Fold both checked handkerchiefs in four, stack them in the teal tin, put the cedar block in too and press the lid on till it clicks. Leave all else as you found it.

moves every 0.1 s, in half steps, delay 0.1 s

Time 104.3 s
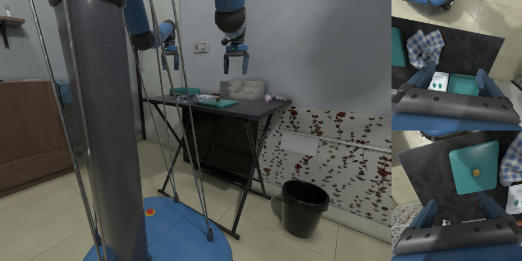C518 R553506499500600500424500565094e531459423 L465501551500600500424500565094e444468478

hold
B501504500
B504513500
B509525501
B513537501
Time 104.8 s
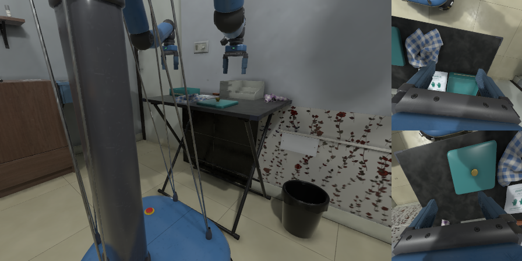C518 R551505503500600500424499565094e528459428 L462500555500600501424499565094e441468483

B516547501
B518553502
B520557502
B520557502
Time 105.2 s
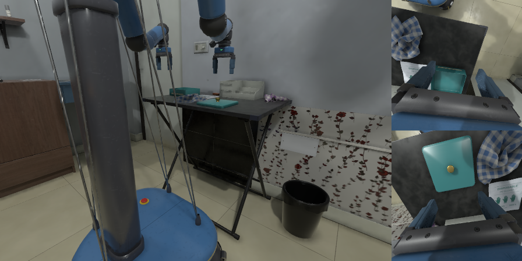C518 R537506526500600500424500564094e515459450 L448501577500600500423500564094e428468504

B519555501
B517550501
B515544501
B512535501
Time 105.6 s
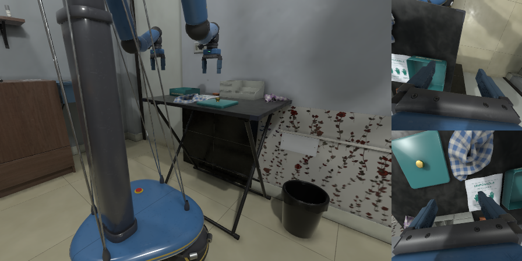C518 R526506545500600500423500564094e505459466 L437501596500600500423500564094e418468520

B508523501
B504510501
hold
hold
